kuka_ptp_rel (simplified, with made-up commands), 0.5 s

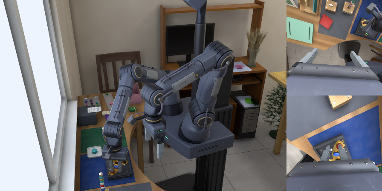R joints -37 75 5 59 -25 60 -7, 487 170 42, 2 -1 -100, 88 -48 2, 27. L joints -13 3 -28 97 -19 76 -11, 374 373 287, 0 0 -100, 0 -100 0, 110. Torso joints 518. Base. Camera 705 1190 972, -30 -83 -47, -93 36 -3

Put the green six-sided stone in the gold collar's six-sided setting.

R: PTP_REL {A1 3.14, A2 -13.88, A3 -0.44, A4 17.05, A5 -0.72, A6 -3.67, A7 -1.42}
R: GRIP(27.3)
L: PTP_REL {A1 -0.14, A2 -0.36, A3 0.08, A4 0.37, A5 -0.22, A6 -0.06, A7 0.26}
